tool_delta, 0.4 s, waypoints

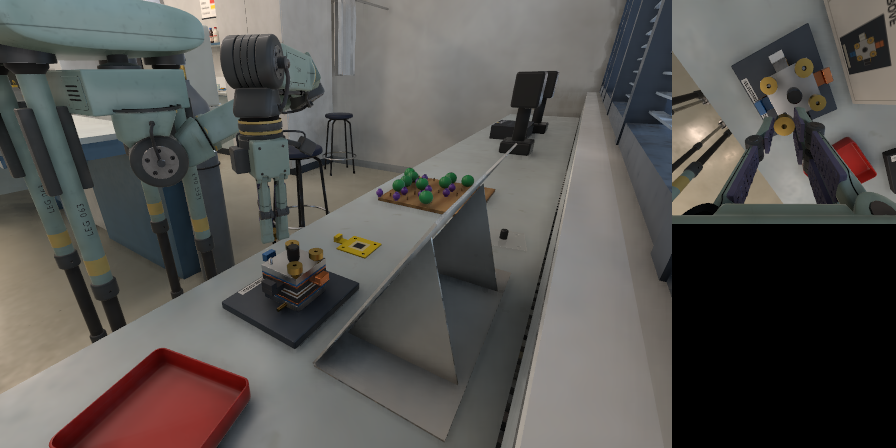R -111 233 500, 0 100 0, 48 0 -87, 24. Base. Camera 386, 0 42 91, 100 1 0

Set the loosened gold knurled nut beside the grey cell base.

R551490493500499586492 B500500500
